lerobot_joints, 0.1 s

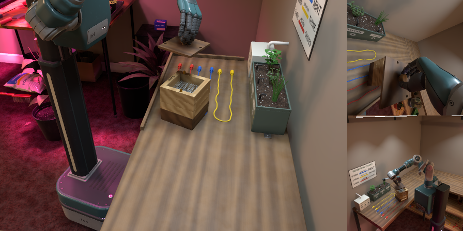R joints 130 -1 -113 96 106 -107 117, 446 35 263, -19 -31 -93, 75 -66 7, 19, tips 14 33 126, 22 68 128, 3 66 128, -12 76 122, -28 78 109. Torso joints 639. Base. Camera 765 -879 668, -29 74 -60, 93 37 0
{"j1.pos": 129.8, "j2.pos": -1.2, "j3.pos": -112.8, "j4.pos": 95.7, "j5.pos": 105.7, "j6.pos": -106.5, "j7.pos": 116.7, "grip.pos": 20, "thumb_x.pos": 13.5, "thumb_y.pos": 32.5, "thumb_z.pos": 125.9, "index_x.pos": 21.9, "index_y.pos": 67.9, "index_z.pos": 128.1, "middle_x.pos": 3.1, "middle_y.pos": 65.7, "middle_z.pos": 127.8, "ring_x.pos": -12.3, "ring_y.pos": 75.7, "ring_z.pos": 121.7, "little_x.pos": -27.7, "little_y.pos": 78.1, "little_z.pos": 109.5, "t1.pos": 638.7, "forward.pos": 0.0, "left.pos": 0.0, "turn_left.pos": 0.0}

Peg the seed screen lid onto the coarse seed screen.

{"j1.pos": 128.9, "j2.pos": -1.6, "j3.pos": -114.8, "j4.pos": 91.3, "j5.pos": 109.8, "j6.pos": -109.3, "j7.pos": 121.1, "grip.pos": 4, "thumb_x.pos": 13.7, "thumb_y.pos": 50.3, "thumb_z.pos": 120.8, "index_x.pos": 21.1, "index_y.pos": 58.6, "index_z.pos": 126.1, "middle_x.pos": 4.0, "middle_y.pos": 55.1, "middle_z.pos": 123.9, "ring_x.pos": -12.3, "ring_y.pos": 75.2, "ring_z.pos": 121.7, "little_x.pos": -27.7, "little_y.pos": 77.9, "little_z.pos": 109.5, "t1.pos": 638.1, "forward.pos": 0.0, "left.pos": -0.1, "turn_left.pos": 0.0}
